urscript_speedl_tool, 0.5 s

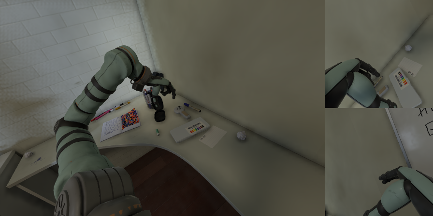R 315 173 7, -47 24 85, 80 -28 53, 81, tips 13 -10 103, 18 89 104, 3 90 105. L -46 238 404, -3 100 4, -87 0 -50, 41, tips 13 -2 105, 13 -76 105, 5 -37 63. Camera 507, -14 55 83, 97 24 0

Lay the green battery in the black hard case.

speedl(in_tool([0.000, 0.000, 0.000, 0.00, 0.00, 0.00]), a=5) # right
rq_move(0) # right
set_thumb([0.000, 0.000, 0.000]) # right
set_index([0.000, 0.000, 0.000]) # right
set_middle([0.000, 0.000, 0.000]) # right
speedl(in_tool([-0.121, 0.007, 0.196, -0.01, -0.44, 0.23]), a=5) # left
rq_move(188) # left
set_thumb([0.000, -0.009, 0.000]) # left
set_index([0.000, 0.014, 0.000]) # left
set_middle([0.000, 0.000, -0.002]) # left
